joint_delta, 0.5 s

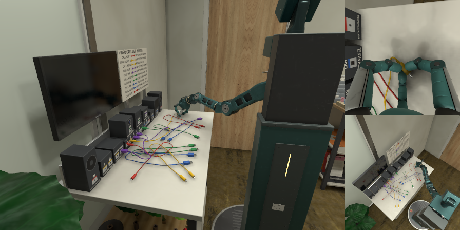R joints -50 46 51 32 -32 146, 497 571 6, 20 47 -86, -34 -79 -51, 10, tips 0 -11 133, 13 7 137, -12 7 136. Torso joints 547. Base. Camera -894 286 535, 91 22 -35, 23 -97 -1

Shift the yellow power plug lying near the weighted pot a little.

R538490560568410435490t500502499i485493488m515493489 B500500500
